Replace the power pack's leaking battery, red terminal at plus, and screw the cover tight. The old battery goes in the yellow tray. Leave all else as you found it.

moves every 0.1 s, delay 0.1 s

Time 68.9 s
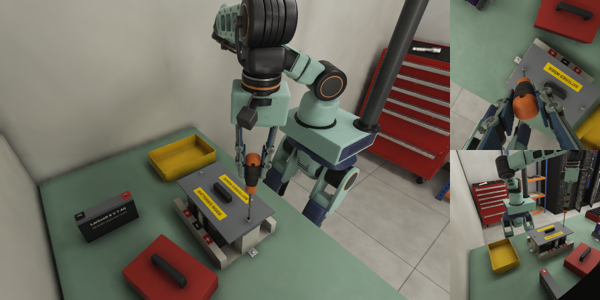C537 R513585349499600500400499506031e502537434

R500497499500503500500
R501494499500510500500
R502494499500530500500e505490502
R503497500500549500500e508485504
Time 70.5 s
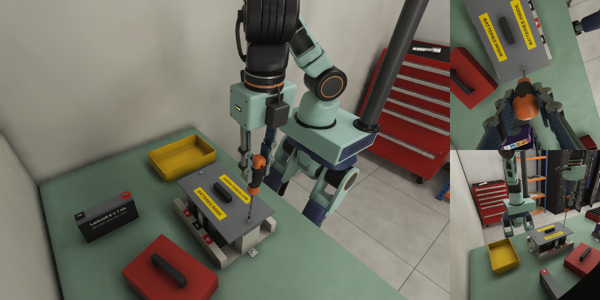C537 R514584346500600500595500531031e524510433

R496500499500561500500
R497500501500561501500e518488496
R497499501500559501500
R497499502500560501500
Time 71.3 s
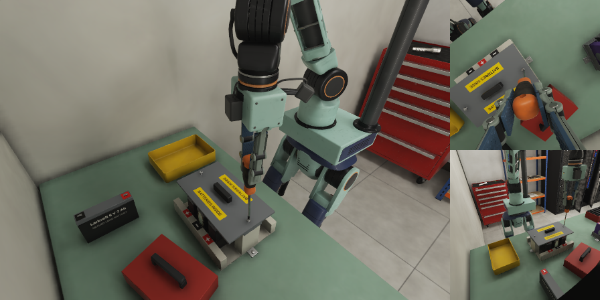C537 R511584347500600499509499400031e539501430

R500499504501560501500e512495497
R501500503500560501500e513495497
R502500503500561501500
R503499503500561501500
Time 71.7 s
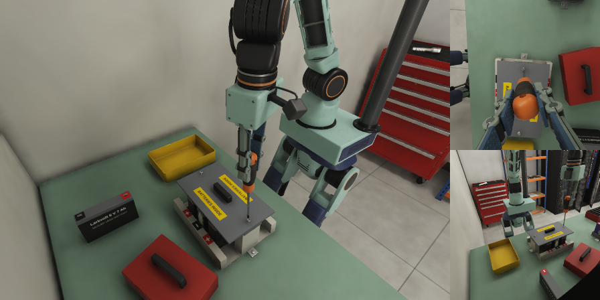C537 R512584348500600500428500431031e545499428

R503499502500560500500
R503500502500556500500
R502503501500534501500
R501505500500513501500
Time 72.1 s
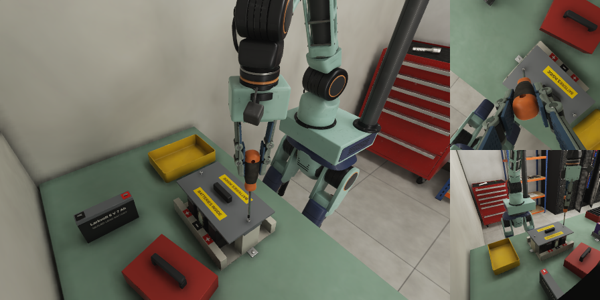C537 R513584349500600500400500506031e549498427

R500505500
R499504500
hold
R500501500500500500500
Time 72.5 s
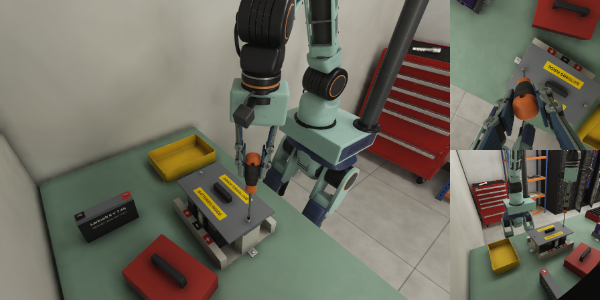C537 R513586349500600500401500512031e549498427

hold
hold
R499501499500476500500e492502503
R497501499500453500500
R496501499500443499500
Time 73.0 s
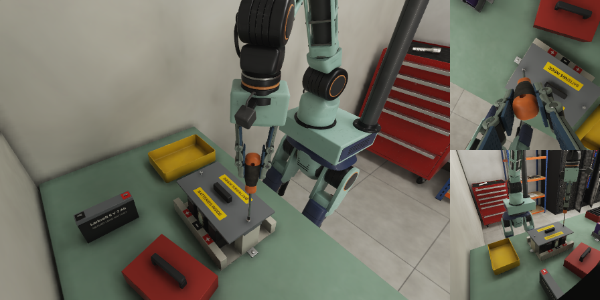C537 R513586349499600500401499489031e547498427

R496501498500443499500
R497501497500442500500
R498501497500442500500e486506504
R499501497499443500500
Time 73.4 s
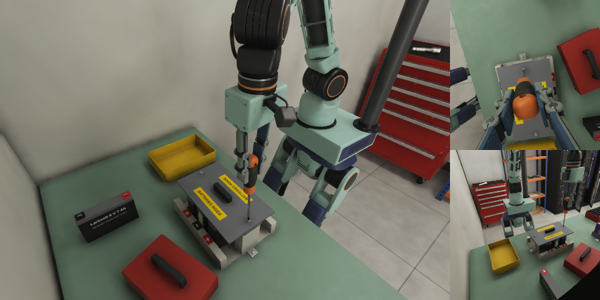C537 R512586348500600500442500418031e542500428

R499501497499443499500
R499501496499443500500
R501501496500442500500e483508504
R501501496499442500500
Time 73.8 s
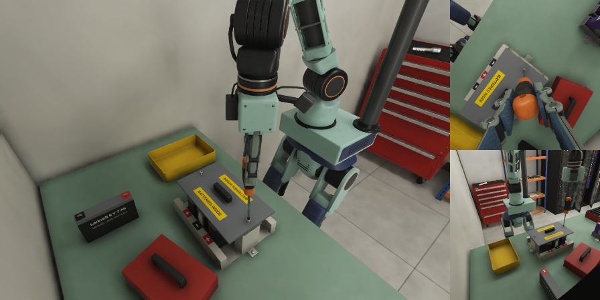C537 R512586347500600500523500403031e536503430

R501501497499443499500
R502501498499443499500e483509506
R503501498499442500500
R502501499499443499500
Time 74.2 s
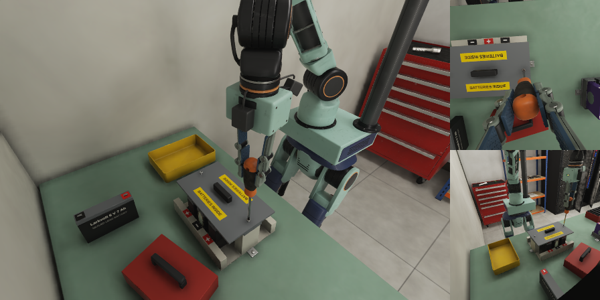C537 R513586346500600501588501452031e529507431

R502501499499443499500e481513506
R502501500499443499500
R502501501499443499500
R502501502499443499500e481515507
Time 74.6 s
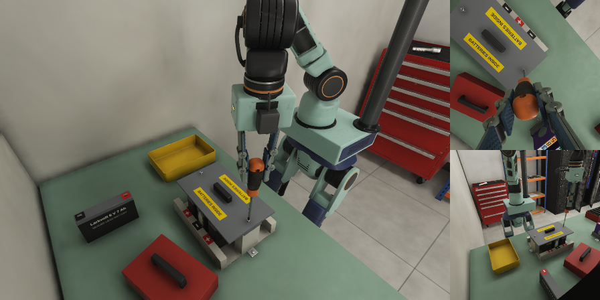C537 R514585346500600501594500534031e522512433

R502501502499442499500
R501501502499443499500
R500501502499444499500e481519505
R500501503499443499500
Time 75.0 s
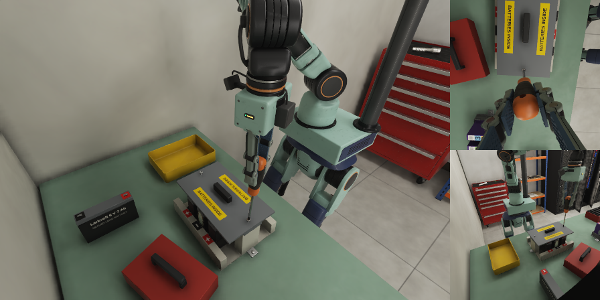C537 R515585347499600501537499593031e514519435

R499501503499443498500
R498501502499443499500e482522502
R498501502499443499500
R497502501500443499500
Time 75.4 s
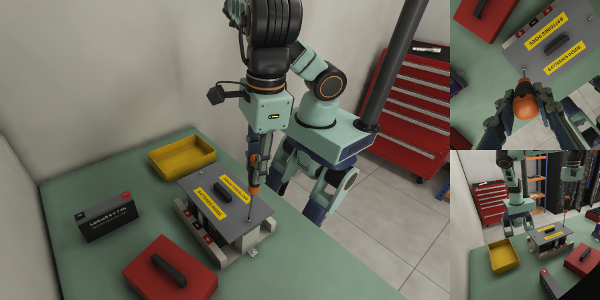C537 R515585348499600501455499589031e507528435

R497502501499442499500e486522498
R497502500499443499500
R497502500499447499500e488521497
R498502499500466499500
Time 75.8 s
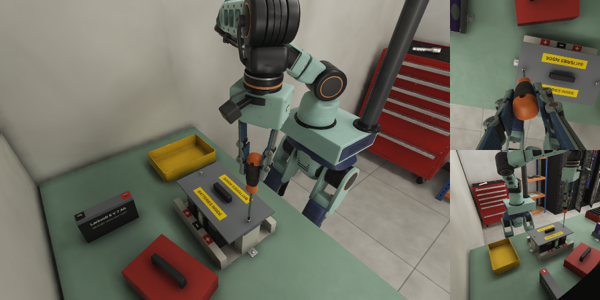C537 R513585349499600501403499526031e502536434

hold
hold
R500502500499500500500
hold
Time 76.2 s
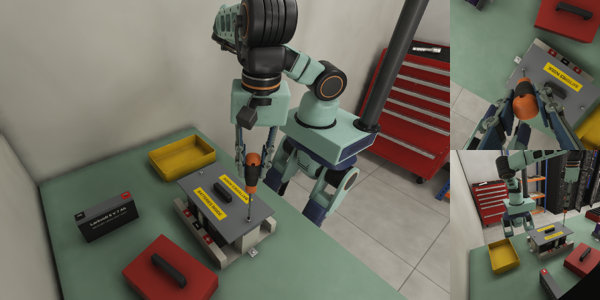C537 R513585349499600501400499506031e502537433

hold
R500497499500503500500
R501494499500510500500
R502494500499529500500
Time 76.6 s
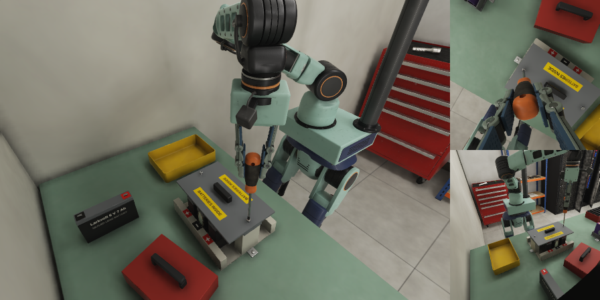C537 R513584349500600501400500510031e502536433

R502497501499549501500e509483505
R503499499500558500500
R504500498500561500500
R503499498500560500500e514480501
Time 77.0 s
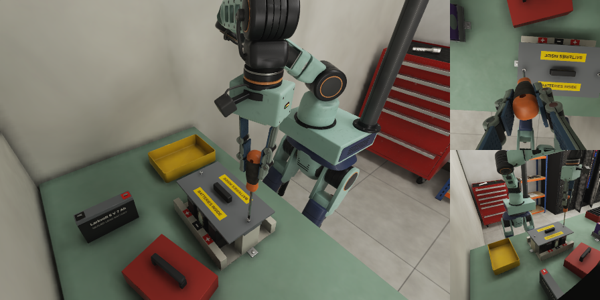C537 R514584349500600500431500572031e507528435

R502499498500560501500
R501500497500560500500
R501500496500561500500e516481498
R500499497500559501500e516483497
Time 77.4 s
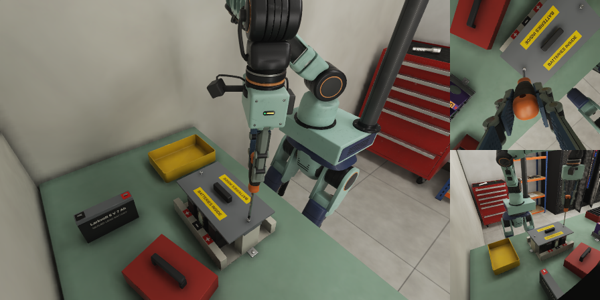C537 R515584347500600500514500599031e514519435

R498499497500560501500
R498499497500560500500
R498499497500559500500e517485496
R497500498500560501500
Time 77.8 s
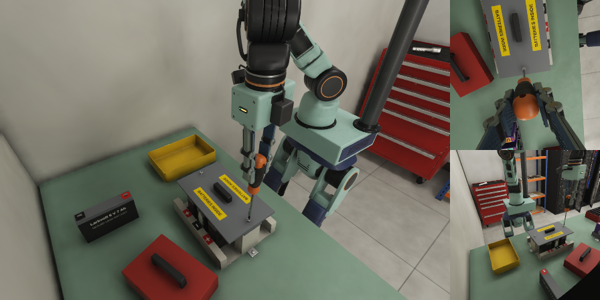C537 R514583346501600500586499551031e522512434

R497500499500560501500
R497499500500559500500e517489496
R496499500500560500500
R496500501500559501500
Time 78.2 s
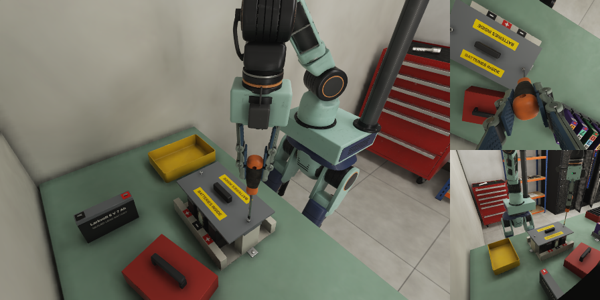C537 R513583345501600500594499465031e530506432

R497499502500560501500e516490496
R498499503500561501500
R498500503500561500500
R499500503500561500500
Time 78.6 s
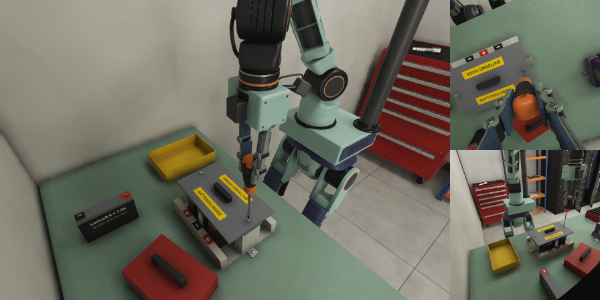C537 R512583346500600500530500405031e537502430

R500500504500559501500e513494497
R500500504500559501500e511495498
R501500503500560500500
R502499503500559500500
